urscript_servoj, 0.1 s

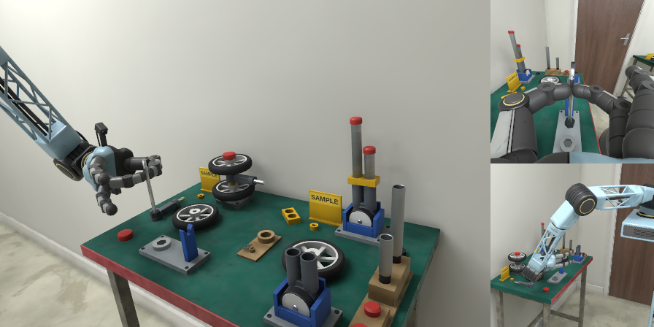R joints -58 83 -22 82 -31 91 -117, 561 187 182, -2 -100 -1, -100 2 0, 0, tips 0 -14 158, 30 94 176, 0 9 161, -30 94 176. Torso joints 720. Camera 163 -387 420, 74 58 -33, 59 -80 -11
servoj([-1.0180, 1.4428, -0.3868, 1.4311, -0.5392, 1.5928, -2.0372])
rq_move(255)
set_thumb([0.000, -0.014, 0.158])
set_index([0.030, 0.094, 0.176])
set_middle([0.000, 0.009, 0.161])
set_ring([-0.030, 0.094, 0.176])
set_torso([0.720])

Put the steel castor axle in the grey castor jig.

servoj([-1.0193, 1.4335, -0.3877, 1.4402, -0.5415, 1.5917, -2.0373])
set_thumb([0.000, -0.010, 0.155])
set_index([0.030, 0.095, 0.176])
set_middle([0.000, 0.005, 0.159])
set_ring([-0.030, 0.095, 0.176])
set_torso([0.692])
